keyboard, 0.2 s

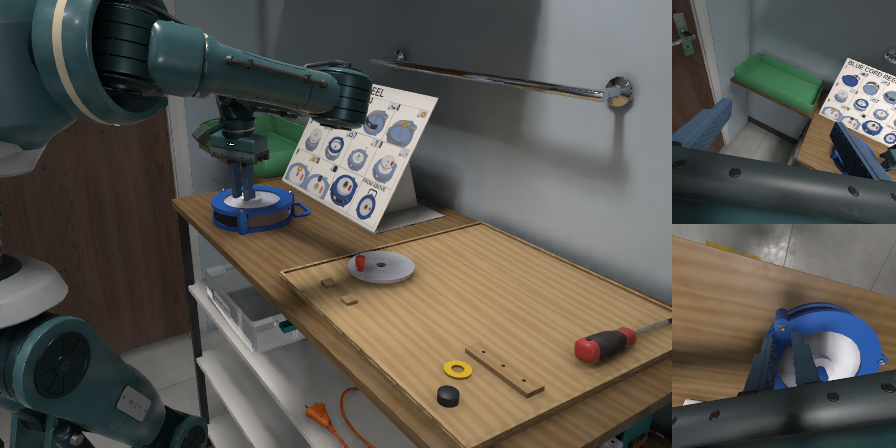R -189 372 1087, 0 100 2, -86 -1 51, 18. L -593 41 1247, 58 38 72, 78 1 -63, 110. Base. Camera 459, 0 38 93, 100 0 0

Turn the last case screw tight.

R> a2 f3 s3 q9
